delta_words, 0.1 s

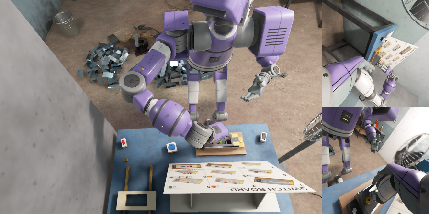R 136 804 311, 0 100 0, 87 0 49, 20, tips 18 33 123, 23 68 126, 6 69 125, -10 40 66. L 348 780 541, -63 -70 -34, 34 -64 69, 96, tips 15 12 123, 21 -106 124, 4 -106 125, -13 -107 122. Base. Camera 1732, -10 86 51, 99 12 0

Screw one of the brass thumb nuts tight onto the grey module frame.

R left 6 down 1 near 12 tipaway 0 open 4t494495501i500500500m500500500r500500500 L near 1t500500500i500500500m500500500 B500500500
